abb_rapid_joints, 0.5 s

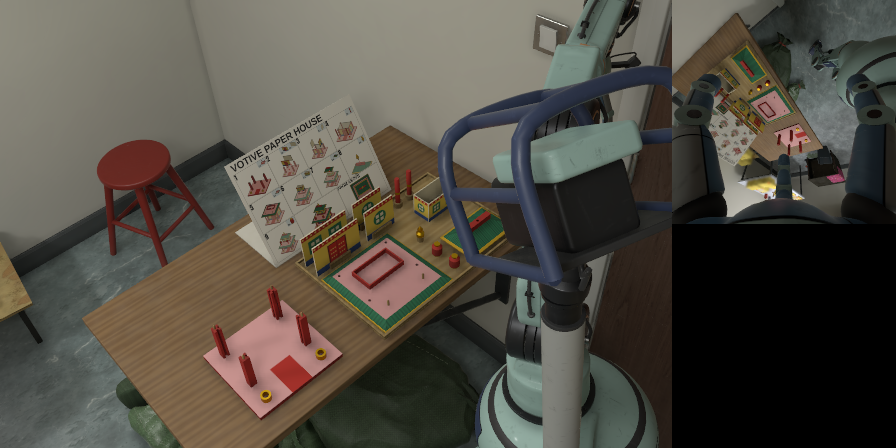R joints 96 4 88 14 89 173, 14 -411 515, 13 0 -99, 0 100 0, 142, tips 0 -82 147, 71 41 147, -71 41 147. Torso joints 298. Base. Camera -26 794 1376, 31 -65 -69, -93 -34 -10
MoveAbsJ [96.3,4.3,87.8,13.7,89.5,173.1], vmax, fine, tool0;
g_MoveTo 142.1;
Set_thumb [0.0,-81.8,146.7];
Set_index [70.7,40.8,146.7];
Set_middle [-70.7,40.8,146.7];
Set_torso [298.0];
Set_base [0.0,0.0,0.0];

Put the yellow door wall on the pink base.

MoveAbsJ [96.4,4.0,87.9,13.7,89.6,173.1], vmax, fine, tool0;
Set_base [19.9,-45.7,1.4];
